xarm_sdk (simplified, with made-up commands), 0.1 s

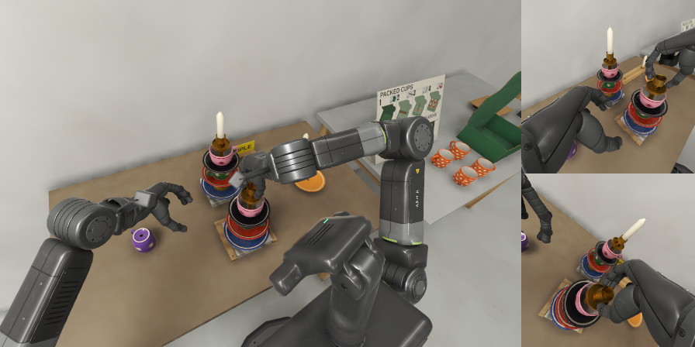R 462 -43 266, -1 0 -100, 99 -14 -1, 34, tips 15 22 124, 24 71 125, 6 71 125, -10 40 63, -22 40 56. L 489 133 252, -29 -50 -82, -87 50 0, 60, tips 15 -9 124, 24 -84 126, 7 -84 125, -10 -41 66, -21 -39 59. Base. Camera 158 210 786, 48 -43 -76, -57 -81 10
right.set_servo_cartesian([461.9, -43.3, 265.7, -179.5, 0.3, 82.0])
right.set_gripper_position(300)
right.move_thumb(14.8, 22.2, 124.3)
right.move_index(23.6, 71.2, 125.4)
right.move_middle(6.0, 70.9, 124.9)
right.move_ring(-10.1, 40.1, 62.9)
right.move_little(-21.9, 39.8, 56.5)
left.set_servo_cartesian([489.5, 132.9, 251.9, -179.9, -35.1, -120.0])
left.set_gripper_position(531)
left.move_thumb(14.8, -9.2, 124.5)
left.move_index(23.8, -84.3, 125.5)
left.move_middle(6.5, -84.1, 125.3)
left.move_ring(-9.7, -40.7, 66.0)
left.move_little(-21.4, -38.9, 59.3)
base.move(0.0, 0.0, 0.0)

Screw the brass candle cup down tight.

right.set_servo_cartesian([462.9, -43.3, 265.3, -179.5, -0.2, 108.0])
right.set_gripper_position(299)
right.move_thumb(15.1, 22.4, 124.3)
right.move_index(23.6, 70.6, 125.3)
right.move_middle(6.0, 70.5, 125.0)
right.move_ring(-10.1, 40.2, 64.7)
right.move_little(-21.7, 39.8, 58.2)
left.set_servo_cartesian([490.0, 133.1, 251.4, -180.1, -35.1, -119.9])
left.move_thumb(14.9, -8.6, 124.4)
left.move_index(23.8, -83.7, 125.5)
left.move_middle(6.5, -83.7, 125.3)
left.move_ring(-9.8, -40.6, 66.1)
left.move_little(-20.8, -38.2, 58.7)
base.move(-0.1, -0.1, 0.0)
